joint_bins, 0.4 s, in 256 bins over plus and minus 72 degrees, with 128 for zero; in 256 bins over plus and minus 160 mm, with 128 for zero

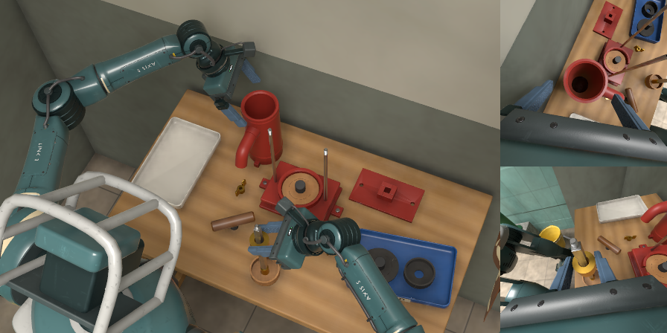R joints 68 52 -74 118 -65 58 -51, 350 -46 183, -20 76 -62, 97 26 0, 40. L joints 88 37 -82 70 -78 74 -37, 604 164 203, 16 -42 -89, -93 -36 0, 110. Torso joints 248. Base. Camera -92 -484 1532, 36 35 -86, 58 -81 -9

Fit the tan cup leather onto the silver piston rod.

111 125 121 118 119 119 111 69 128 128 128 128 128 128 128 255 128 128 128 128
